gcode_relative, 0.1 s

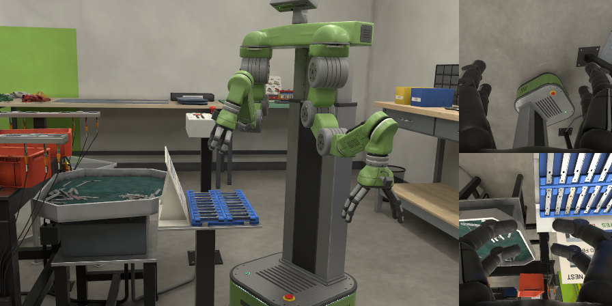R 420 1 231, 31 -16 -94, 49 87 1, 40, tips 19 -28 131, 18 28 131, -18 28 131, -18 -28 130. L 245 540 114, 0 0 -100, 83 -56 0, 126, tips 18 74 147, 18 -74 147, -18 -74 147, -18 74 147. Base. Camera 1295 1262 514, -59 -79 -18, -80 59 2

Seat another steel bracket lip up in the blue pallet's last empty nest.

T1 G91 G1 X-7.2 Y0.1 Z0.5 A0.0 B0.0 C0.0 S40.1
